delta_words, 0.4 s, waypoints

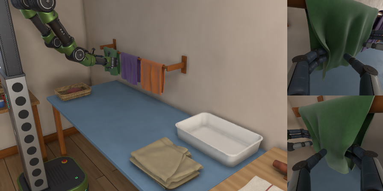R -279 547 2117, 19 26 95, 98 0 -20, 42, tips 0 -30 145, 12 29 147, -12 30 146. L -364 557 2233, 97 26 -3, -3 0 -100, 43, tips 0 30 146, 12 -30 147, -12 -29 147. Base. Camera 811, -1 38 93, 100 3 0

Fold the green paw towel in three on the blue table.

R right 7 near 1 close 13t500507500i500493500m500493500 L up 1 away 7 close 12t500493500i500506501m500506501 B500500500
